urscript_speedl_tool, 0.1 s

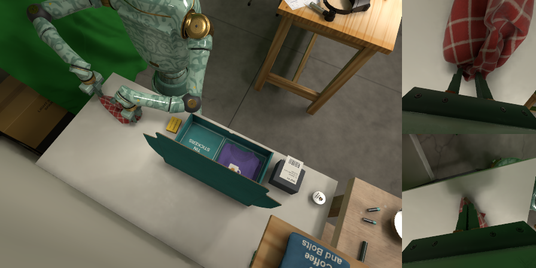R -507 1035 664, 4 100 -2, 48 -1 88, 2. L -311 1071 547, 0 100 0, 47 0 88, 30. Base. Camera 1864, 2 92 39, 100 -2 0

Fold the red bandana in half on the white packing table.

speedl(in_tool([0.000, 0.000, 0.000, 0.00, 0.00, 0.00]), a=5) # right
rq_move(255) # right
speedl(in_tool([0.001, 0.000, -0.005, 0.00, 0.00, 0.00]), a=5) # left
rq_move(213) # left
set_base([0.000, 0.000, 0.00])
